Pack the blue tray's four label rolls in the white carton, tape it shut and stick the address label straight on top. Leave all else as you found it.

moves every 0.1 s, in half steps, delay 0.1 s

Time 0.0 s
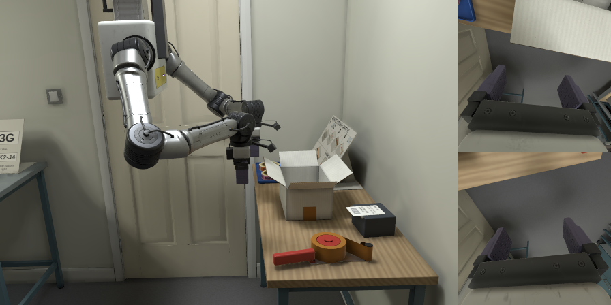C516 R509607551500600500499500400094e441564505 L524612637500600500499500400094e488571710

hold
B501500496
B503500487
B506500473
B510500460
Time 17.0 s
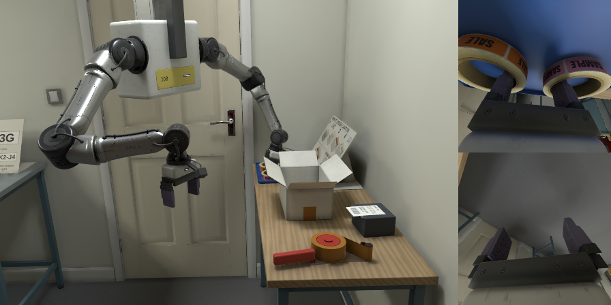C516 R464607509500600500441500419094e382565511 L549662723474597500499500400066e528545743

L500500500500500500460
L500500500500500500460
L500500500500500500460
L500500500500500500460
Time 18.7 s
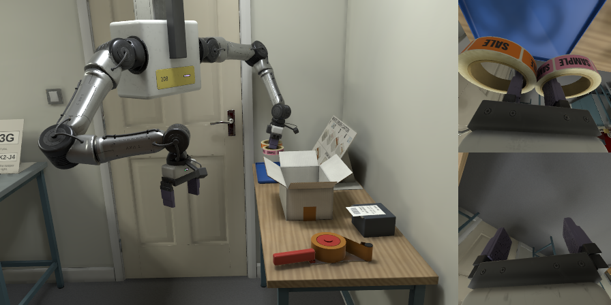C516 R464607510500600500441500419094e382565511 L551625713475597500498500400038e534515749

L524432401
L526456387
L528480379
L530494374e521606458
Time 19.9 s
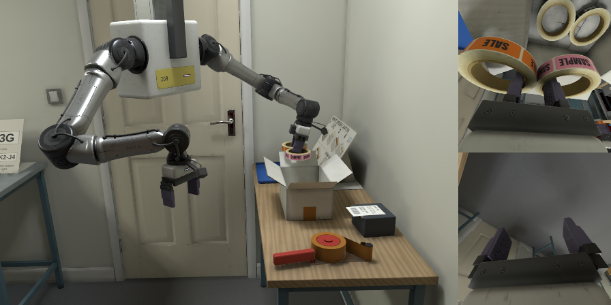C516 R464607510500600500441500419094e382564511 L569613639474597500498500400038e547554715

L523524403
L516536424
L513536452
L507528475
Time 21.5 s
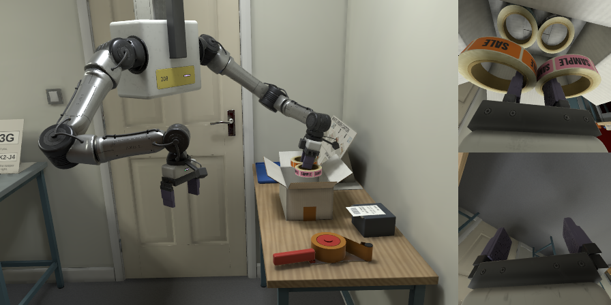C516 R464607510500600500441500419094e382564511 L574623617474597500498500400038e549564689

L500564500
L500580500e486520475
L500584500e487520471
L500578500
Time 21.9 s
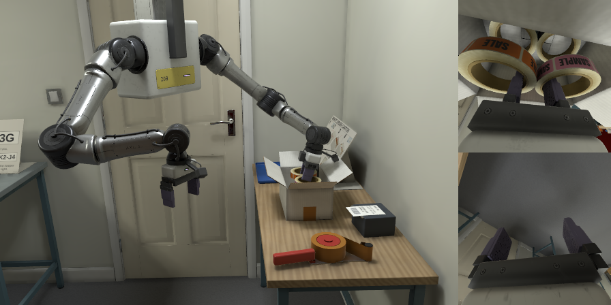C516 R464607509500600500441500419094e382564511 L574637617474596500498500400038e547567685

L500570500
L500554500
L500538500500500500520
L502528499
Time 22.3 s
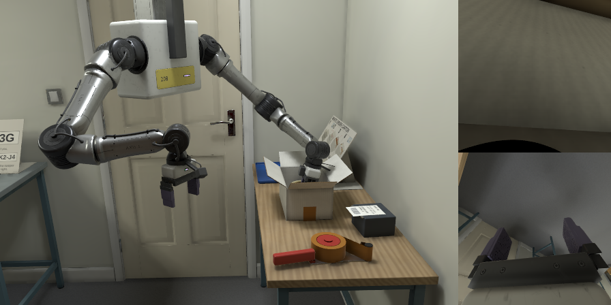C516 R464607509500600500441500419094e382564511 L574651617474597500498500400038e543572678

L502522501
L500510500
hold
hold
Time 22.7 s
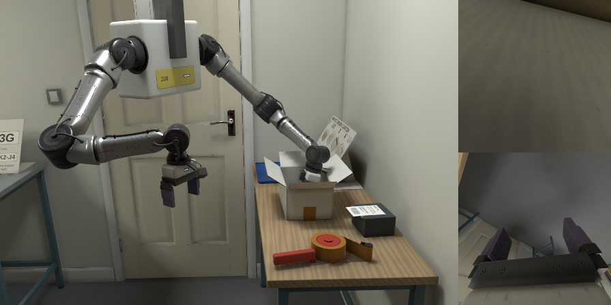C516 R464607509500600500441500419094e382564511 L574654617474596500498500400058e542573675

hold
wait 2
R497502505501502498460 L500488500
R493504511505502496460 L500470500
R484508522510504493460 L500442500
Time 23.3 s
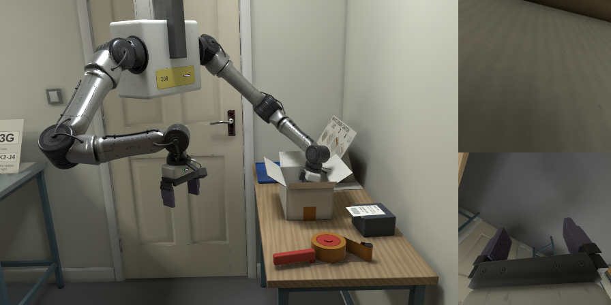C516 R464608510501600500441501419094e382565512 L574654617474596500498500400058e542573676

R478512530515506489460 L500416500
R475512535517508486460 L500394500
R476512532517508486460 L498380501e530460543
R484508524512506490460 L489374493500504500500
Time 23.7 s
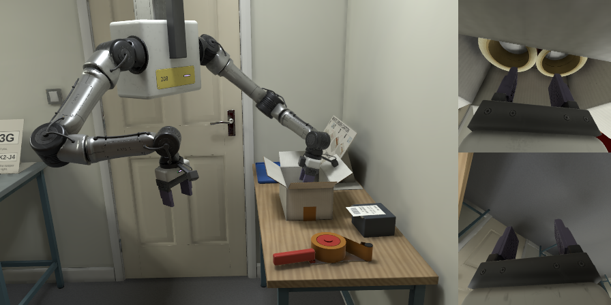C516 R460610515508599510438513422062e374564514 L574637617474597500498500400058e546568684

R490506516506504494460 L476380482500512500536
R496502507504502499460 L445410463500526500500
R496500501502500499465 L417444446501538502500
L396478434501544502500
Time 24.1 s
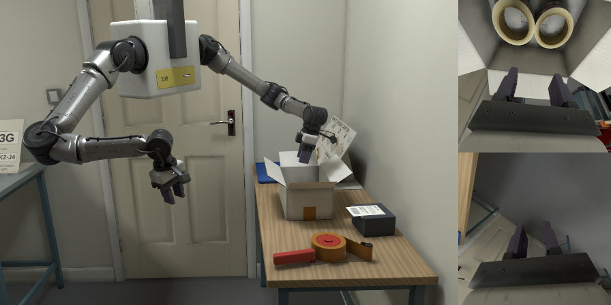C516 R457611519513598516436520426026e369563516 L568613614475597502489499401058e551562689

L393494430501546502500
L393502432502546501500
L401502436500544500500
L414502445500538500500e488510435
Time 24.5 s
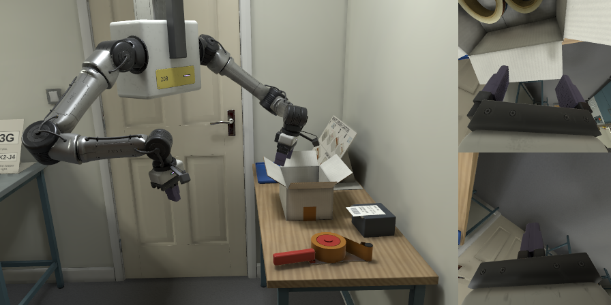C516 R457611519513598516437521425000e369562516 L544610598477597512454500411094e548566672

L430502457500532500500
L455502470500522500500
L473500481500512500500
L488500493
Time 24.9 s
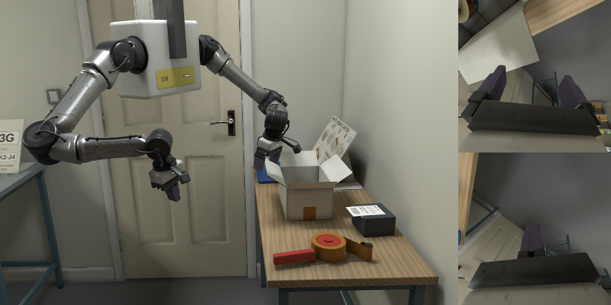C516 R457611519513598516437521425000e369562516 L531611590480597516437500422094e546567664

hold
hold
hold
B500500501
B502502507
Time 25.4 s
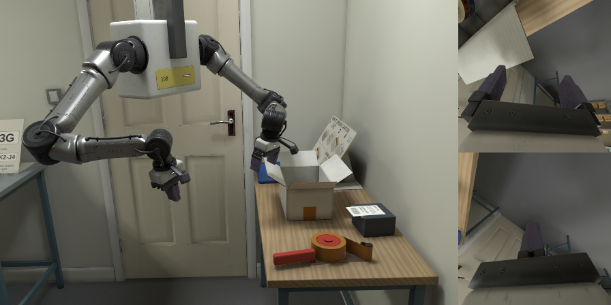C516 R457611519514598516437521425000e369562516 L530611589481597517436500423094e546568663

B507505517
B513509530
B518512543
B523514554
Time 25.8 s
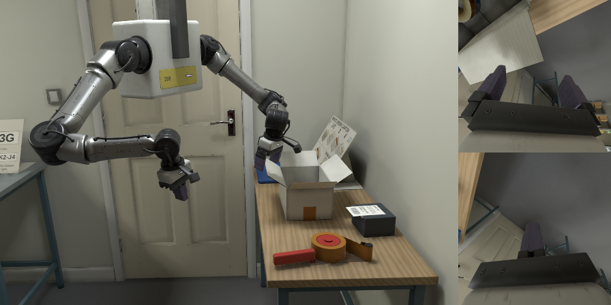C516 R468611521512598517442521422000e385562511 L536611595480597515441500419094e549568672

R502500501 B528516562
B532517569
B535517574
B537515578
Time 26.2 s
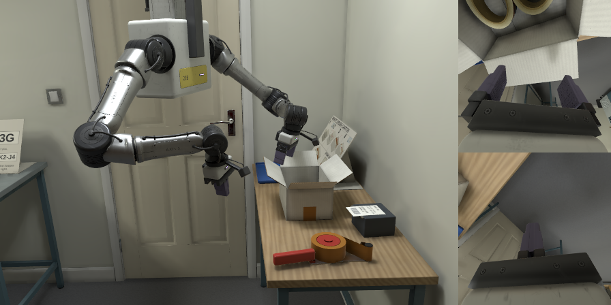C516 R504611529509598519457521412000e426563502 L556611614477597511457500410094e554568693

L500500500 B538513578
B538511576
B536508572
B533505567
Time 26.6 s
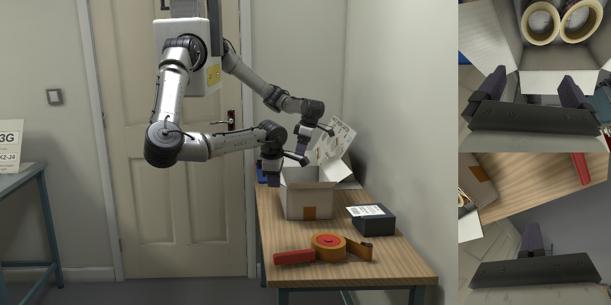C516 R539611541505598520476521405000e462563499 L573611636475597506476500403094e555568709

B529503558
B524501548
B519500537
B513500526
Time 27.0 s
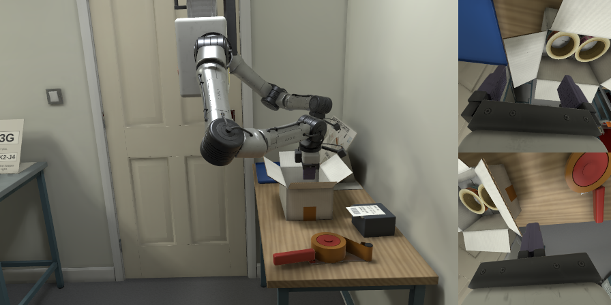C516 R569611556501598521494521402000e504563501 L585611656475597502495500400094e553568725

B506500513
hold
hold
hold
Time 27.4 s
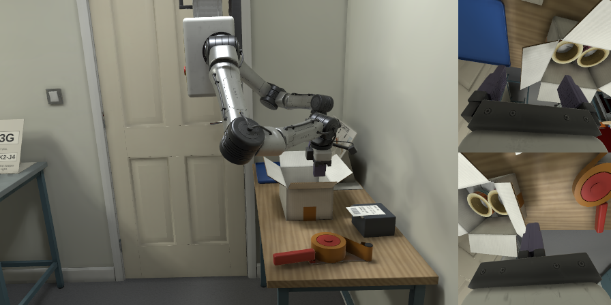C516 R574611559500598521498521402000e508563501 L586611659474597501498500400094e553568727

L502500501500502500500
hold
hold
R499504504 L497504503
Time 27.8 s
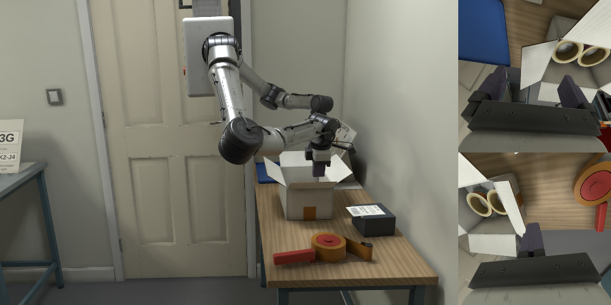C516 R574611559501598521498521402000e508563501 L586611659474597501498500400094e553568727

R499512511 L494512506500498500500
R498532513 L495530504
R497550511 L496546495
R499556509 L499554490
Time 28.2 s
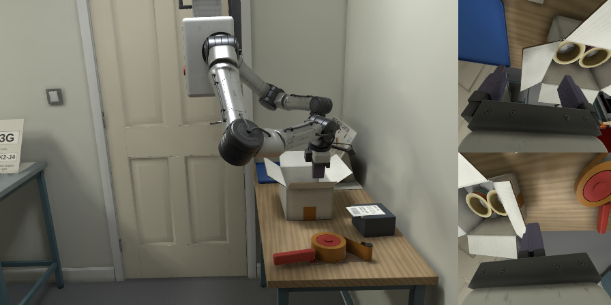C516 R574614561501598521498521402000e508565503 L586614660474597501498500400094e551569727

R500554506 L499554490
R500542506 L500540494
R500526506 L500526494
R500512513 L500512487
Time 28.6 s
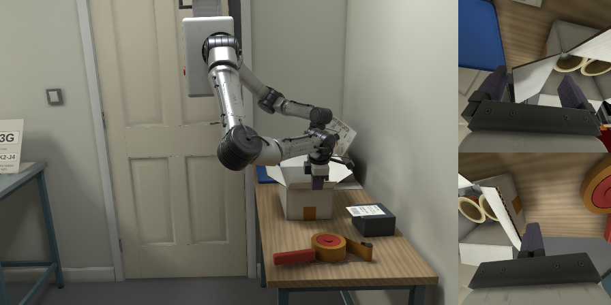C516 R574625563500598521498521402000e507569507 L586625658474597501498500400094e550572724

R501502518 L500502481
R502490520 L500490479
R500480521 L500480479
R500474527 L500472473
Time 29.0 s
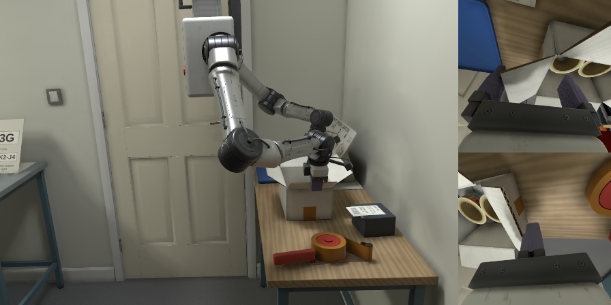C516 R574626566500598521498521402000e508571509 L586625655474597501499500400094e550573721

R501470537 L499470463
R502470554506498500500 L499472450
R501476565513500500500 L499476442498500501500
R499484565517500501500 L497484436
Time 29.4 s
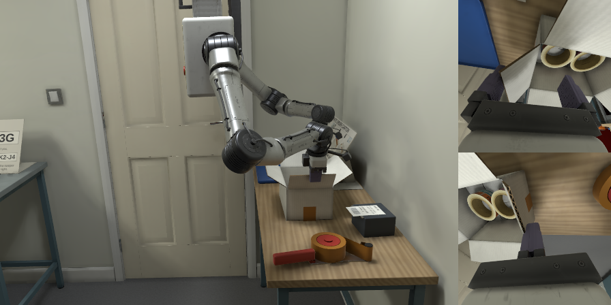C516 R574619575500597523499523403000e511575513 L586618646474597501498501400094e554572713

R500490561521500500500 L497492436
R502504560523500499500 L496502440
R501518558523500499500 L499510448
R501534552521500500500 L499518454
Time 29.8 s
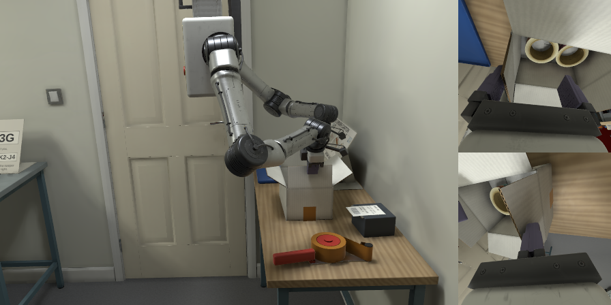C516 R574618587500593536498536407000e512579518 L585617634474597501498500400094e556572705

R501546544521500500500 L499524456
R498546528521500500500 L499528463
R498542513518500499500 L498530467e501500470
R498536501513500500500 L498532473
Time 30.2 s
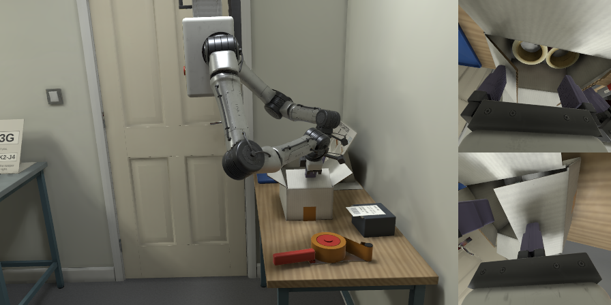C516 R575625596501587550499550413000e509584524 L585622626474597501499501400094e556573696

R498532494506502500500 L497532478
R498522494 L497528476
R498516494500500500500 L498524471
L498522473
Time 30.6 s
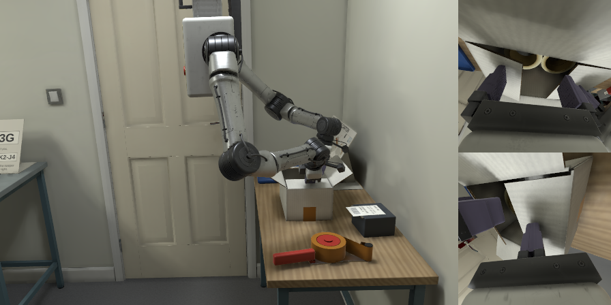C516 R574631597501583556498556417000e507585525 L585628621474597501499501400094e556573690

L499518482
L500512492
hold
hold
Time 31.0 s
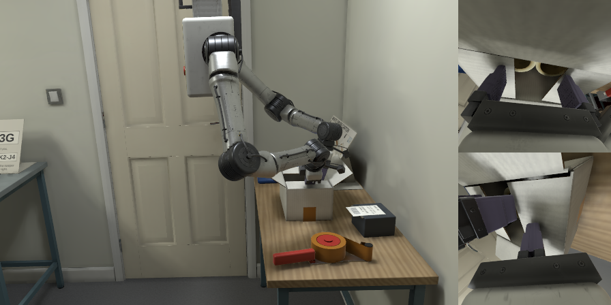C516 R574632597501582557499557418000e507585525 L585631617474597501499501400094e555574686

hold
R491496497
R479486500
R459470504
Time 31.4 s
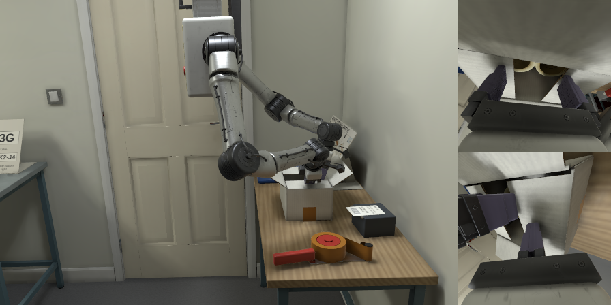C516 R573631597501583556498556417000e506585525 L585631617474597501499500400094e555574686

R448454508
R435442507
R426438512498500501500
R419446514489500497500
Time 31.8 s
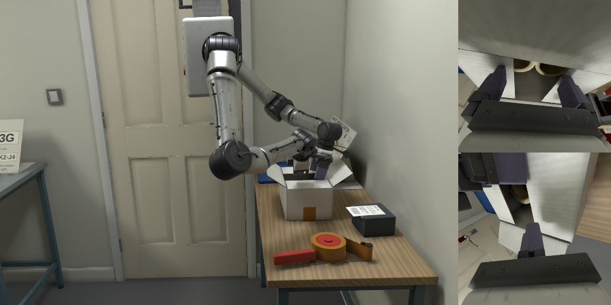C516 R559619599501583555498556417000e498581519 L585631617474597500499500400094e555574686

R416458519479502494500e457502503
R417478521466504492500e458518526
R419494523457504488500
R421500522454506485500
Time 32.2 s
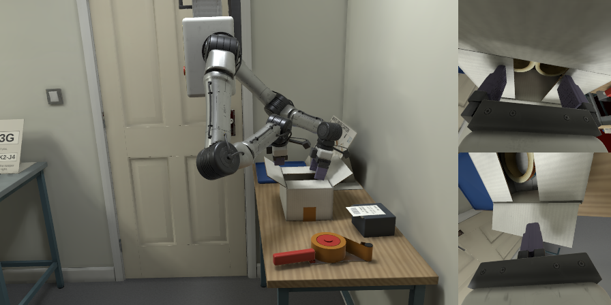C516 R544613603507592539499539408000e491582520 L585631617474597500499500400094e555574686

R423502522451506484500
R431510519456506486500
R445522517463504488500
R471542509475502493500
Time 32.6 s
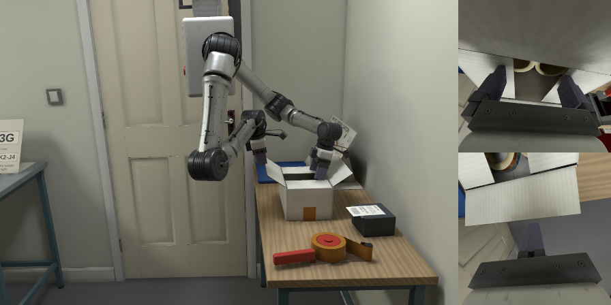C516 R527615607520598504497505400000e481590535 L585631617474597500499500400094e555574686

R495558504
R506552498
R508534498
R514516498
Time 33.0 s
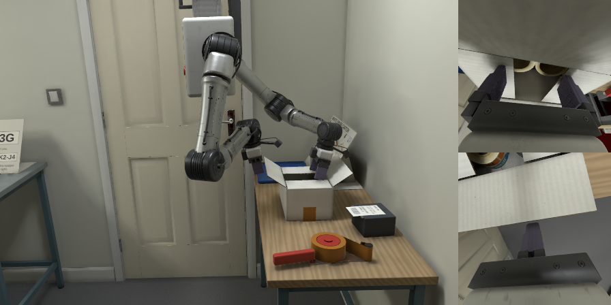C516 R527625608521598499497500400000e480590536 L585631617474597500499500400094e555574686

R519504500500500500500
R521490500e521506502
R521480500
R529474498
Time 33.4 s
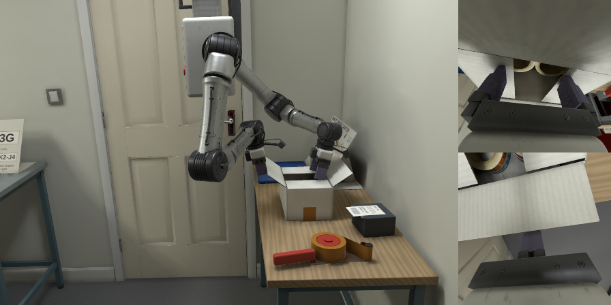C516 R531624608521598499497500400000e484591537 L585631617474597500499500400094e555574686

R539470497
R551472497500500494500
R560476498499500490500
R562480498498500488500
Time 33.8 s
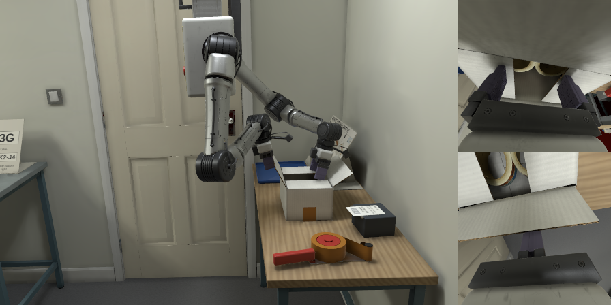C516 R541618607524597499497500400000e490593539 L585631617474597500499500400094e555574686

R560484498500500485500
R560492496499500484500
R560504496499500484500e532498496
R560520498499500484500e527496494
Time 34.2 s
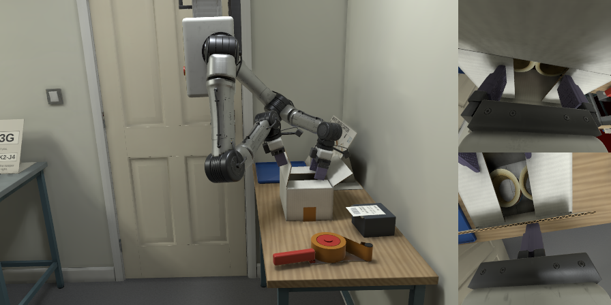C516 R552616607533594499497500400000e496593539 L585631617474597500499500400094e555574686

R556530498499500484500e519496494
R544540499500500485500
R535542498500500485500
R520536498500500487500
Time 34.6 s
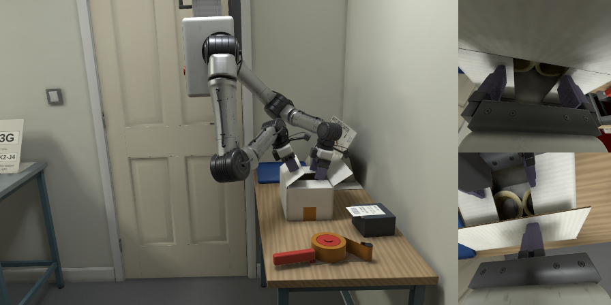C516 R563624607545589498497500400000e500593538 L585631617474597500499500400094e555574686

R510524499501500489500
R506518498500500492500
R504520499
R504520499
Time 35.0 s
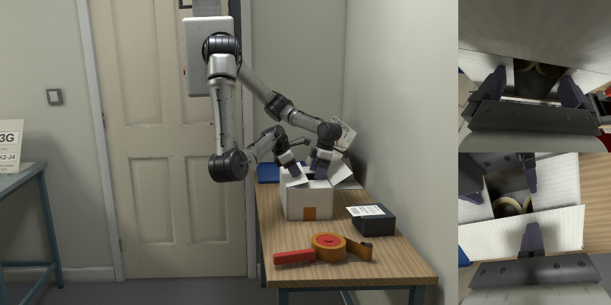C516 R564628607550587499497500400000e498592538 L585631617474597500499500400094e555574686

R502518499
hold
hold
L502490499
L503474497500502500500
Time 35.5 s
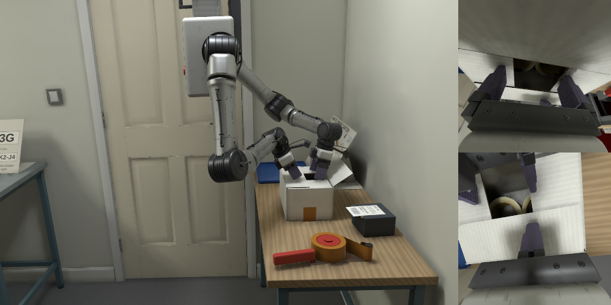C516 R565629607550587499497500400000e498592538 L585631617474597500499500400094e555574686

L510448497500504500500
L516430497498510499476
L521438502497528497500
L527458506494546495500
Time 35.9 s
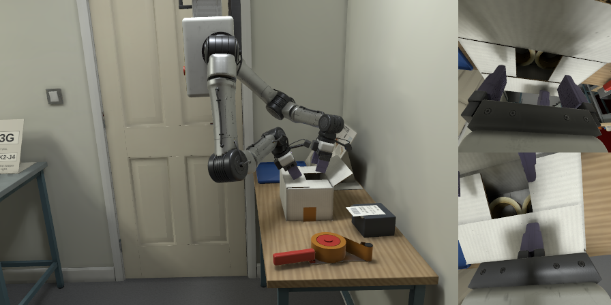C516 R565629607550587499497500400000e498593538 L587622616475597500495499400094e558571687

L528476510494556494500
L529486512493560492500
L529488512491560492500
L529488512491560492500
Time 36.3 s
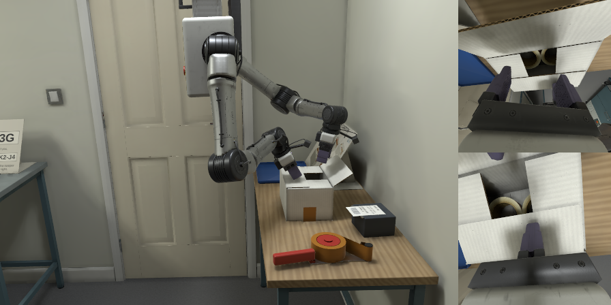C516 R565629607550587499497500400000e498593538 L592615618481598505458496410073e563565688

L529488512491560492500e521472514
L528490510493560492500e521472514
L530492516494560494500
L531496520492560494500
